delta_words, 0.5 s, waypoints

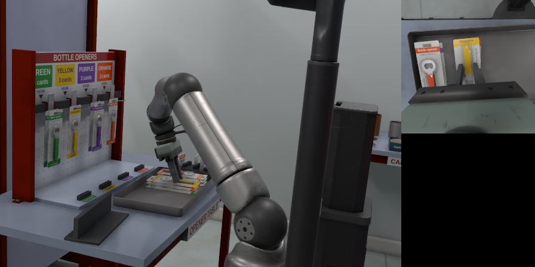R -43 457 1540, 34 94 -8, -24 0 -97, 23. Base. Camera 1279, 1 19 98, 100 -7 0

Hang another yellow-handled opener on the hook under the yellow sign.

R left 4 up 26 near 1 tipleft 1 close 23 B500500500
